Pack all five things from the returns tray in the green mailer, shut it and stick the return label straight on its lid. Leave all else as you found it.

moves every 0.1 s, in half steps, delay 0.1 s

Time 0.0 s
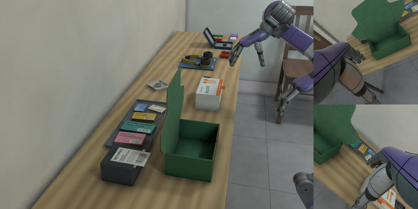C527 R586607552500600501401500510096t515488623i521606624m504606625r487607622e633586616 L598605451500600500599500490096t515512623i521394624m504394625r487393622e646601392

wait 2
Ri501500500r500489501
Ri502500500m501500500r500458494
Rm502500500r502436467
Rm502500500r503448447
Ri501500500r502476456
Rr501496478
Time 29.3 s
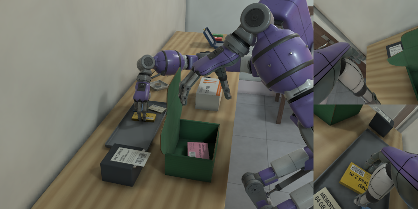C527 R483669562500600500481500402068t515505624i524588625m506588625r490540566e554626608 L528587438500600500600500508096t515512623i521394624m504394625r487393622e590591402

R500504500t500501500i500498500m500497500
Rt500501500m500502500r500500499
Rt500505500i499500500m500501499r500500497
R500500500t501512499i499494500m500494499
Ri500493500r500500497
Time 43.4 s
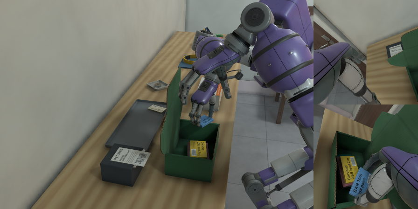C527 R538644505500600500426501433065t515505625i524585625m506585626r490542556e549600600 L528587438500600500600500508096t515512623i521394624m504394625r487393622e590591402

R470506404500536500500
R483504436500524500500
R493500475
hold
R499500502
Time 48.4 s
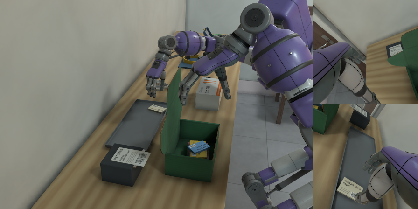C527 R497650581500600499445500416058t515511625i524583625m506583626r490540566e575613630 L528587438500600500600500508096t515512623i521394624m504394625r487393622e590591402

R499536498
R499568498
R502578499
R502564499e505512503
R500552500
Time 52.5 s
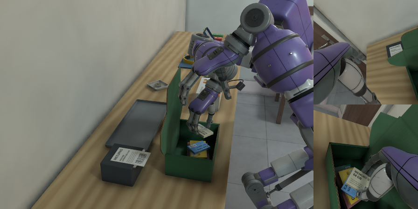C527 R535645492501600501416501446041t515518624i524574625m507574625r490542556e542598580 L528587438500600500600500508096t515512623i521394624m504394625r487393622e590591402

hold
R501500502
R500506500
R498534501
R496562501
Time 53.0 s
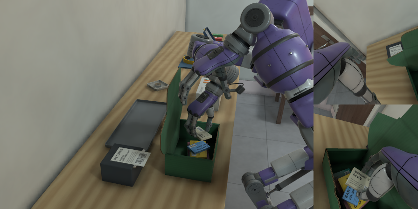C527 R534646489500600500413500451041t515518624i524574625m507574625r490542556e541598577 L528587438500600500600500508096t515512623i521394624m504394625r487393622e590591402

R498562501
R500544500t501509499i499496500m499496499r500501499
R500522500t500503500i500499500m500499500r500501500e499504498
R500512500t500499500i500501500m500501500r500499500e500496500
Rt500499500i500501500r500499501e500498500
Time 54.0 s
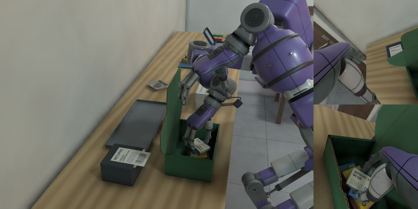C527 R533658489500600499413500451051t515513624i524579625m507579625r490542557e540605577 L528587438500600500600500508096t515512623i521394624m504394625r487393622e590591402

Ri500502500r500499506
R502480499r500499505
R506442498
R518416504
R537414513r500500501
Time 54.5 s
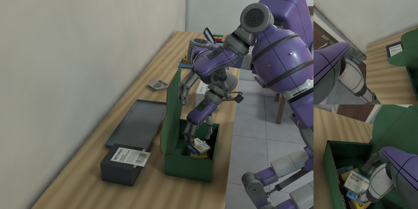C527 R534651489500600499413500451054t515512624i524581625m507582625r490540565e540602577 L528587438500600500600500508096t515512623i521394624m504394625r487393622e590591402

R538438517e510456508
R522470511
R507492502502500499500
hold
hold
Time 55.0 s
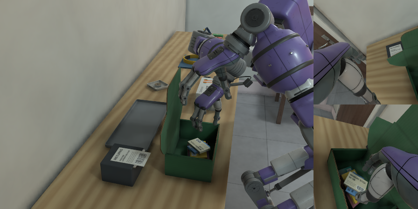C527 R540640492500600500413500451054t515512624i524581625m507582625r490540566e542594578 L528587438500600500600500508096t515512623i521394624m504394625r487393622e590591402

B499501499
B497505496
B494510491
B490515487
B487520482
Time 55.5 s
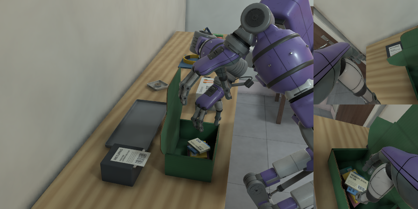C527 R541640491500600500412500452054t515512624i524581625m507582625r490540566e544594577 L528587438500600500600500507096t515512623i521394624m504394625r487393622e590591401

B485525478
B483530475
B480534472
B478536469
B477538467
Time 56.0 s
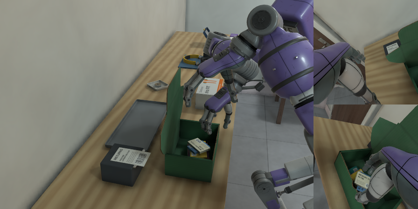C527 R548640487500600500409500459054t515512624i524581625m507582625r490540566e558594572 L531587435500600500600500499096t515512623i521394624m504394625r487393622e590590393

B477540465
B477540466
B477540466
B478538468
B479535469
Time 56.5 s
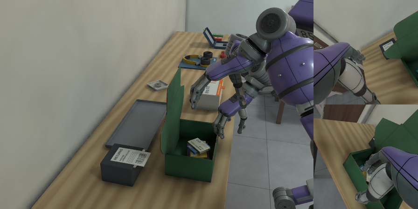C527 R559640478500600500404500471054t515512624i524581625m507582625r490540566e578594563 L535587429500600500599500486096t515512623i521394624m504394625r487393622e588590381

B480534470
B482530473
B484526477
B487522481
B489518485
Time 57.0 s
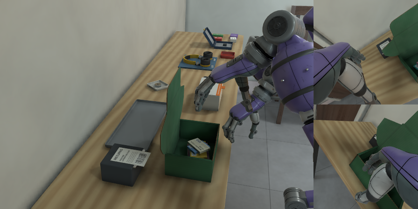C527 R566640472500600500402500480054t515512624i524581625m507582625r490540566e594594554 L538587426500600500597500477096t515512623i521394624m504394625r487393622e585591372

B493512490
B496506494
hold
hold
hold
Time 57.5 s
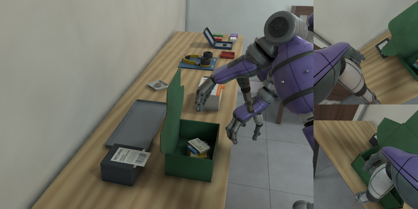C527 R567640470500600500401500483054t515512624i524581625m507582625r490540566e599594551 L538587425500600500597500474096t515512623i521394624m504394625r487393622e584591369

hold
hold
R500492500e496512499 L502490499e493500506
R500478500e495518497 L502476499e487494512
R502462499e497512495 L502462499e486484516
R502450499501500502500e498502492 L502452501e487474520
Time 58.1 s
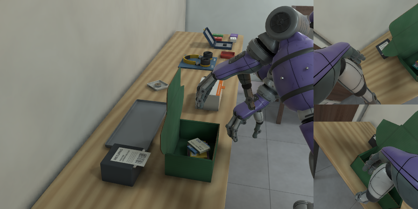C527 R567637470500600500401500483054t515512624i524581625m507582625r490540566e598596550 L538583425500600500597500474096t515512623i521394624m504394625r487393622e583590370

R500448500e500498492 L502448499e487472522
R498450501e502490491 L500448500501500502500e491466519
R498456501e504484493 L500456500e498464509
R500456500e504480493 L500456500e503458505
R500460500e504482493 L500460500e503460505
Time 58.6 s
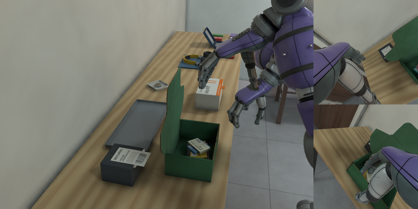C527 R567624470499600500401499483054t515512624i524581625m507582625r490540566e599594549 L539571424499600501597501474096t515512623i521394624m504394625r487393622e580582375

R500462500e504482493 L498460501e503460503
R500456500e504480493 L498456501e503456503
R500452500e504480491 L500454500e505452503
R500454500e503482489 L500456500e505454503
R498460501e503488489 L498460501e505456503
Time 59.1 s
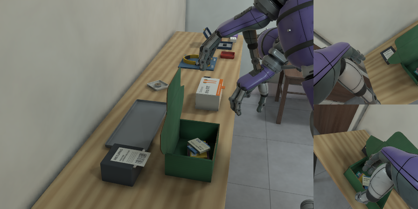C527 R567614470499600500401499483054t515512624i524581625m507582625r490540566e600589547 L539561424499600500597501474096t515512623i521394624m504394625r487393622e581571376

R500472500e503496489 L496472501499500498500e504466499
R498484501499500498500e501510489 L496484501e501478498
R500496500e500516494 L498496501
Re499512496
hold
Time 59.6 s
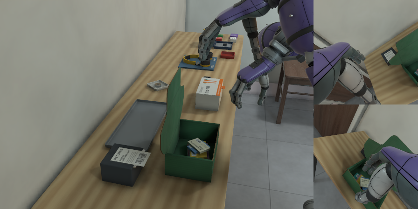C527 R567608470500600500401500483054t515512624i524581625m507582625r490540566e600589544 L538555425500600500597500474096t515512623i521394624m504394625r487393622e582564376

hold
hold
Rt506503501i500505500m500501500
Rt533520498i501516499m500512501r500499508
Rt552543484i502538490m499534500r498511537
Rt548563466i502549480m498555489r495555553
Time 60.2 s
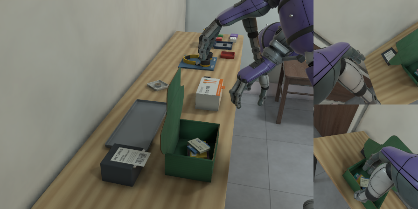C527 R567608470500600500401500483054t524516626i524587625m507584626r490540567e600590544 L538554425500600500597500474096t515512623i521394624m504394625r487393622e582564376

Rt517570455i501540478m498556477r493598527
Rt491553463m498537477r495590499
Rt483530479i500508492m499517486r498552481
Rt487511494i501507493m500506494r499515489
Rt495504498r499507493
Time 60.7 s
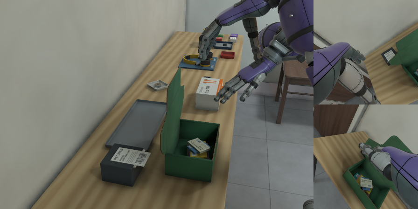C527 R567608470500600500401500483032t565596579i526638603m504649606r483634608e600590544 L538554425500600500597500474096t515512623i521394624m504394625r487393622e582564376

Rt497501500m500501499 Lt507496501i500497499m500499500
Rt498501500 Lt537473501i501491496m500491499r500496499
Rt501500500 Lt558443487i503475486m500478495r498487495
Rt499501499 Lt551418467i505469479m500461483r496472485
Rt501500499 Lt512411453i505470475m500464479r496469480
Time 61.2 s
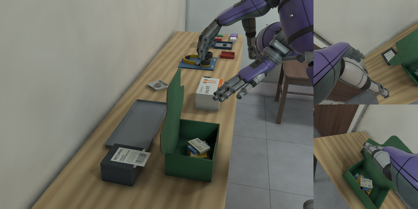C527 R567608470500600500401500483030t556603575i527643597m504653602r482644598e600590544 L538554425500600500597500474090t550489624i522386621m504384624r487388620e582564376

Rt499501499 Lt487436462i503484485r497478484
Lm501490491r498488489
Lt486489495i500497496
Lt492495499i500499498
R495506503499500504500 L496528501502502506500m500499499e509520479
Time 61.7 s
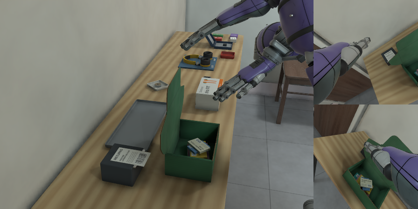C527 R567608470500600500401500483029t556604574i527643597m504653602r482644598e600590544 L538554425500600500597500474032t561399576i527357598m505346602r482356599e582564376

R488516509499500513500 L493574506506504513500i500500499m500498498e524550450
R483524513500500516500 L491608506509506518500t499499499i500499499e539572430
R483526513501498518500 L492618508510508520500t501500499i500499499
R483524515499498519500 L492616508510508520500t501500499
R481524515499498519500 L492616510510506520500i500498498
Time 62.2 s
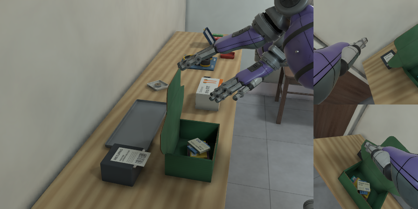C527 R564612472490600500402490483029t556604574i527643597m504653602r482644598e602593548 L536573426489599505595512471029t556396574i526359601m505346601r482355598e589576364

R481526515499500519500 L492614508510506520500t499500500i501498497
R481526513499500519500 L492614508510508522500i500499498
R483524513499500519500 L492616508510508522500
R483524515499498519500 L492614508511508520500i500499499
R481526515499498519500 L490616509511508520500i500499499
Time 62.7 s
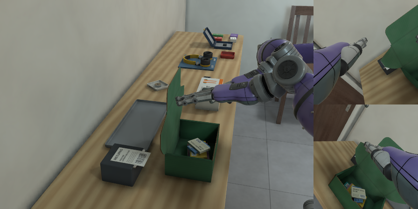C527 R559618476474596498405474482029t556604574i527643597m504653602r482645598e607599553 L533602429471595513589532467028t555396574i526360601m505346601r482355598e605586351

R481526515499498519500 L490616509510506520500
R481526513499500519500 L493618512511508524500i500499498
R481526513499500519500 L496612518511508526500i501498497e505536503
R481526513499500519500 L509574533508512516500e494532508
R481526515499498519500 L521514555504512501500e479524516
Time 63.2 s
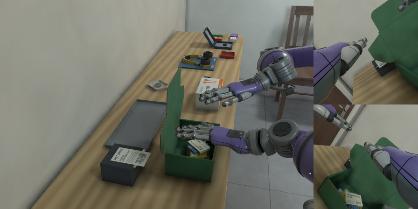C527 R553624479458591497411458481029t556604574i527643597m504653602r482645598e614606558 L531631432455586524578551465029t555396574i526358599m505346601r482355598e612592348

R481528515499498519500 L530458565501510487500i500499499e471506516
R481524515499498519500 L536424565499508482500
R481526515499500519500 L537412561497508482500
R481526515499500519500e523520510 L538408558497508482500
R481526513499498519500 L539408560497508482500
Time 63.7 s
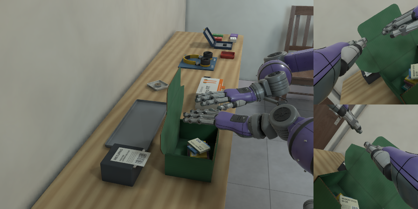C527 R548630483443582495420444481029t556604574i527643597m504653602r482645598e620613562 L538623447464589529579546459030t555396574i527356597m505346601r482355598e604594353

R481526513499498519500 L539406560497508482500
R481528515498500517500 L528416567497508482500
R481528515499500519500 L510424576498510484500e420478581
R479526516499498519500 L482448588501510489500e425484590
R481526513499498519500 L454476591503508497500e438498587
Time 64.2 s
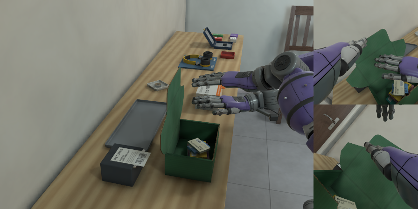C527 R543636486432573494429432481029t556604574i527643597m504653602r482645598e626619563 L547603461479593529582533453030t555396574i527356597m505346601r482355598e587590367

R481526513499500519500 L435500592504508501500e450510584
R481528513499500519500 L429504591505508503500
R479528516499498519500 L429506589505506503500
R481528515499498519500 L427504590507506502500
R486520510499500513500 L445504566505506503500
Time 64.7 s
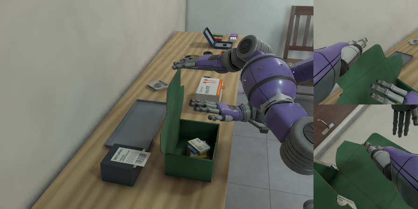C527 R537643490420559492443420481029t556604574i527643597m504653602r482645598e631627561 L532598487484593533579532447030t555396574i527356597m505346601r482355598e573591390

R493508504500500506500 L473504532
hold
hold
hold
L498500499
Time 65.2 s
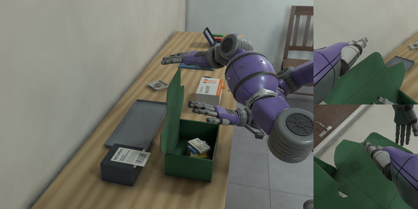C527 R535645491416554492448417481029t556604574i527643597m504653602r482645598e633629560 L525599496484592535577534445030t555396574i527356597m505346601r482355598e571592399

R498500501 L498504499
R492498502 L498524499
R485498504 L500544500
R479498506 L500554500
R479498506e487490497 L500550500e508522490
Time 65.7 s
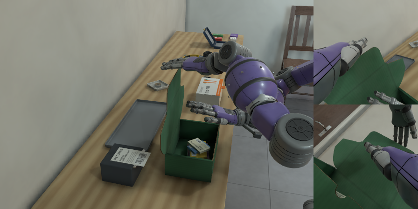C527 R532645492416554492448417481029t556604574i527643597m504653602r482645598e632629560 L524605496484592535577534446030t555396574i527356597m505346601r482355598e571594398

R481496505 L504540499e507516488
R483496505 L507526496
R488498503 L517518493501500502500m499500500r500499499
L525516493501500502500m499501501r500499499
L529518492501498502500m499501501
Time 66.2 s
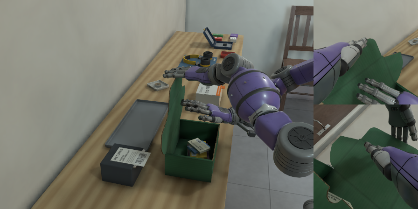C527 R528644493416554492448417481029t556604574i527643597m504653602r482645598e630627559 L527611495482591536576536446031t555396574i527356596m505345600r482353595e573599395

L530522490501498504500r500501501
L532528489502500508500
L532536489503500512500m499502501r499502502
L530546490505500517500m499501499r499503503
Rr500500499 L529556492506500521500m499502500r499503503
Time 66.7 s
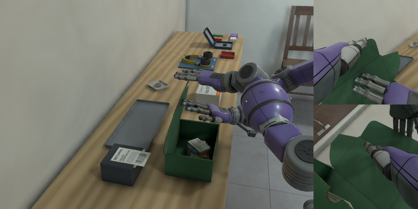C527 R529644493416554492448417481029t556604574i527643597m504653602r482645598e630628559 L534614493471587539571547447030t555396574i527356597m505347602r483353595e576604390

L525566491506500521500m499500498r499503503
Rr500501499 L519568495508500521500m499500498r498502501e536556480
L512562497508500523500m500499499r498503501
L506560498508500523500m500500501r498501499
Rr500499501 L500556500506500521500r499500498
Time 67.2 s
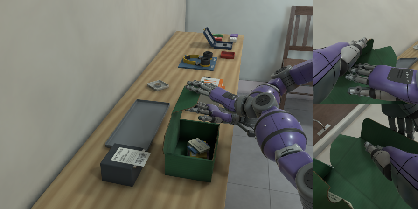C527 R528644493416554492448417481029t556604574i527643597m504653602r482645597e630628559 L539626492453577544559564451030t555396574i527356597m504347601r482356599e585617384

R502500499 L496548499505500517500r499499497
R508502498 L494514500501500504500r499498497
R514504496 L492478502497498490500r500498496
R515504496 L488456503496498485500i499502502m500499500r501499501
R517502495 L486456504495500483500r501499501e462448506
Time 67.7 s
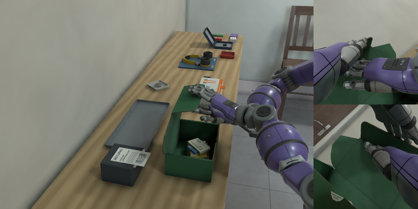C527 R530645492416554492448417481029t556604574i527643597m504653602r482644598e630628559 L538630492447572545554569452030t555396574i527355595m504347602r481355594e589624384

R517502495 L483456505495500483500i499502502
R518502497498500499500 L484454502496500485500m501500500r501501502
R519496509484500494500 L492448494498500486500i500499500
R522488521472498489500 L501444479503498487500m500501500
R524484527465498485500e529484532 L500458452512492482500m500499498r500501501
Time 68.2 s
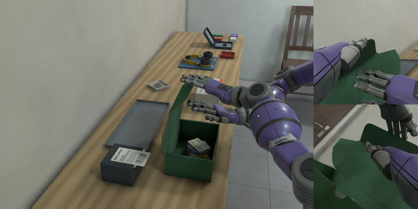C527 R535644493418556488446417487029t556604574i527643597m504653602r482644598e633629561 L536618492458580543563560451030t555396574i526356597m505346602r483354597e581612386

R526484528463498485500e529482532 L494476431521488478500i501500499
R524484529463500485500 L486488415525486477500i500501500m500498497
R524486529465500485500 L486492415525486477500
R524486529465498485500 L488492414525486477500e549474427
R524486529465498486500 L488494416525486477500e552468430
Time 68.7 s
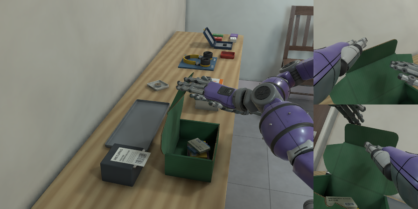C527 R542641500426560468435425511029t556604574i527643597m504653602r482644598e641625569 L534612473468578554578554469028t555396574i526357597m505349605r483355598e589607371

R524486529463498487500 L487496419527486476500m500497497
R522486529463500485500 L487500427527486476500
R520488530465500485500 L491506442527488478500m500497496
R518484528465500486500 L494508460528490480500m500498497
R516484529465500486500 L496510470530490480500m500500499
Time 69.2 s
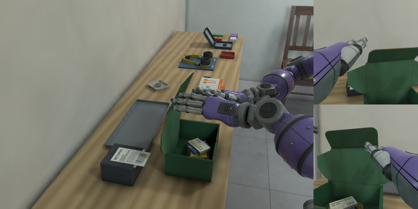C527 R548637506434556449426442532029t556604574i527643597m504653602r482644598e650621575 L532612456475569568590542490029t555396574i526357597m505346602r483355598e602600356

R515482531463502487500e528478519 L496510476530490480500m500501501
R513480532464504489500e527482518 L496510478530492482500
R511480532464508491500e526486514 L497512480530492482500
R511480532464510491500 L497514482530490482500
R507476533464510491500 L498514484530490482500
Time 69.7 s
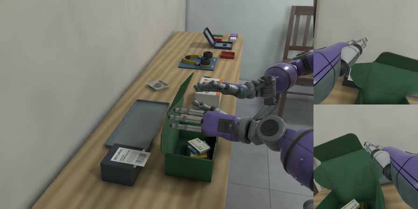C527 R551632514437543435422463551029t556604574i527643597m504653602r482644598e658617579 L531614450480552583596526507029t555396574i526357597m505347602r483355598e608600352

R505476534463510491500 L498516486530492480500
R505476534463508491500 L497514488532492481500
R502478532464508491500 L495514489532490481500e513526503
R498480530464510491500e516504500 L494514491530490482500
R495482528463510491500e513514494 L490512494530490482500
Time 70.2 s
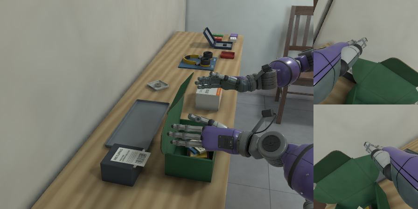C527 R552625522435527429425489565029t556604574i527643597m504653602r482644598e663614582 L530617447479530593598506520029t555396574i526357597m505347602r483355598e612605351

R488484526464510491500e508518492 L485514498530492482500
R474482528471506493500e494516491 L470516504525494485500
R453480527477504498500e475516490 L452514513520498490500
R425488522488500501500e446514485 L429512529512502499500
R399494517495496505500e420510480 L410508543507504502500
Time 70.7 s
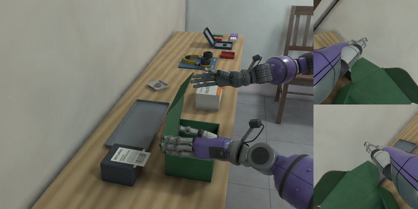C527 R545620529432511428429511569029t556604574i527643597m504653602r482644598e663618580 L522619449478512597597489523029t555396574i526357597m505347602r483355598e611614355

R387500511500494506500 L402504551503504505500
R384506508502496506500 L402504553502504506500
R386504508502496506500 L404504552502504506500
R398504506502496506500 L410502544501504504500
R437502504 L443500528
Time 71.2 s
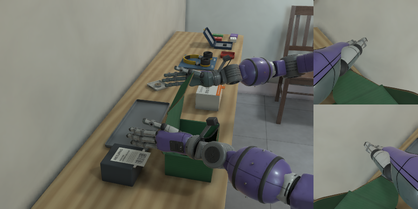C527 R517620531435507424425508565029t556604574i527643597m504653602r482644598e640618573 L498621462482507598598492518029t555396574i526357597m505347602r483355598e591613371

hold
R500500500 L500502500
hold
R497502495499500498500 L499502504
R488506478500500492500 L502504522497500495500
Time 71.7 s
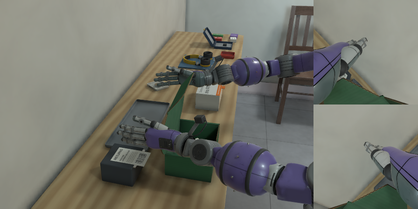C527 R512620531435507424424507565029t556604574i527643597m504653602r482644598e633617570 L493620464483507598598492518029t555396574i526357597m505347602r483355598e585609377

R484506463501500487500 L508506537494500491500
R492502461 L516504535494500493500
R508502467 L525502522497500497500
R524502473498502499500e515516500 L534500510501498498500
R531498477494502500500 L538498504505498497500
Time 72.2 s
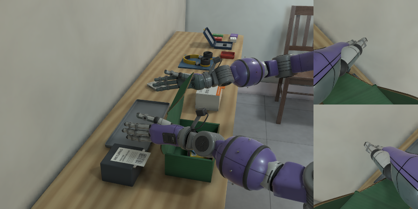C527 R510621524436511424425511565029t556604574i527643597m504653602r482644598e630616568 L496622470483511598598489518029t555396574i526357597m505347602r483355598e585611379

R535498476492504500500 L544498503509496495500e532542489
R535496470490506501500 L546496509511492495500
R531496461488510501500 L544494517511490493500
R526496456485512500500 L542496524511488493500
R519496454485514500500 L537496530513488494500
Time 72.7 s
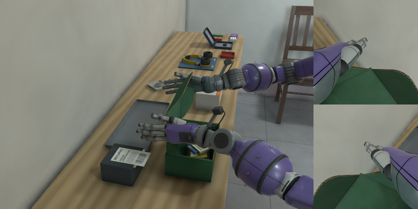C527 R519620517431505427429516568029t556604574i527643597m504653602r482644598e636624567 L507620472477506597596483523029t555396574i526357597m505347602r483355598e593622377

R513496455486514502500e503564441 L533496532513486494500
R507498455488514503500 L530496535512486497500
R505498455490514503500 L528496536510486497500
R503494456493514504500 L526494536508486500500
R502492462495512505500 L521494532506488500500e517536549
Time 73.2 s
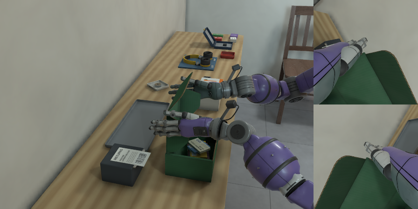C527 R522619507424499435437522574029t556604574i527643597m504653602r482644598e637637554 L514619478467499594592478532029t555396574i526357597m505347602r483355598e600637388

R499496471497510503500e495532443 L514496527504492501500
R496498478e496524453 L508498521502494499500
hold
hold
R501502496499500502500 L503500505502502501500
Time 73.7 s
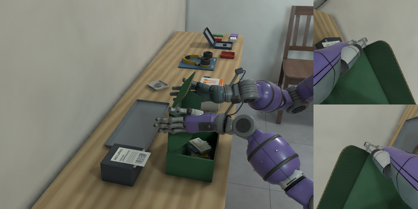C527 R522618502420496441442523578029t556604574i527643597m504653602r482646596e636643543 L517618483460497592589477538029t555396574i526357597m505347602r483354596e603643396

R507504494501500510500 L509504504505502509500
R514508492503498518500r500498503 L517508502509500518500r499502503
R522512490502498524500e541538460 L524512498511500524500r500503503
R528514488503498526500r500497504e550546439 L530512496511500524500r500503504
R531518485503498528500r500497504 L534516495511502526500r500503503
